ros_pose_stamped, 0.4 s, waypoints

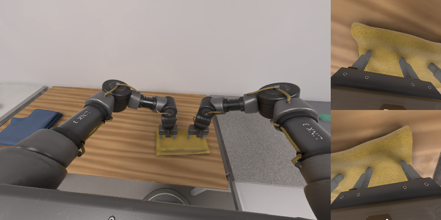R 501 -161 158, 0 0 -100, 8 -100 0, 80. L 485 22 158, 0 0 -100, 9 -100 0, 79. Base. Head 5 48. Camera 129 7 827, 67 6 -74, 9 -100 0
right_pose: {position: {x: 0.5012, y: -0.1607, z: 0.1584}, orientation: {x: 0.999, y: 0.042, z: 0.001, w: 0.001}}
right_gripper: {position: 0.0805}
left_pose: {position: {x: 0.4853, y: 0.0219, z: 0.1583}, orientation: {x: 0.999, y: 0.043, z: -0.001, w: 0.001}}
left_gripper: {position: 0.0795}
base: {forward: 0.0000, left: 0.0000, turn_left: 0.000}
head: {pan: 0.088, tilt: 0.838}

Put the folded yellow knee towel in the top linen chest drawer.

right_pose: {position: {x: 0.5014, y: -0.1607, z: 0.1516}, orientation: {x: 0.999, y: 0.042, z: 0.001, w: 0.001}}
left_pose: {position: {x: 0.4847, y: 0.0217, z: 0.1515}, orientation: {x: 0.999, y: 0.043, z: -0.001, w: 0.001}}
left_gripper: {position: 0.0895}
base: {forward: 0.0001, left: 0.0000, turn_left: 0.000}
head: {pan: 0.091, tilt: 0.837}
